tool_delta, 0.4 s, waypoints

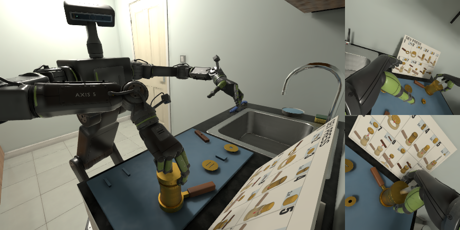R -15 300 340, 0 100 0, 75 0 -66, 65, tips 14 7 124, 24 87 125, 6 87 125, -10 43 56, -22 42 51. L 207 185 643, -53 43 -73, -81 0 59, 96, tips 15 12 123, 21 -106 124, 4 -106 125, -13 -107 122, -28 -104 102. Base. Camera 420, -1 37 93, 100 3 0

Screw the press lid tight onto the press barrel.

R500500503500500595485t503531496i498483499m500483497r500500500l500500500 L500500500500500500500t500500500 B500499500
